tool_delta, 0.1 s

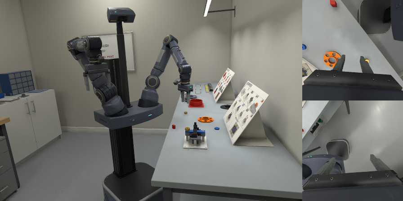R -292 182 1093, 0 100 0, -78 0 -63, 110. L 221 378 1420, 0 100 -1, -51 1 86, 46. Base. Camera 511, -1 25 97, 100 6 0

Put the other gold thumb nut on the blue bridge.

R500500500500500500500 L462549504499500473500 B500500500
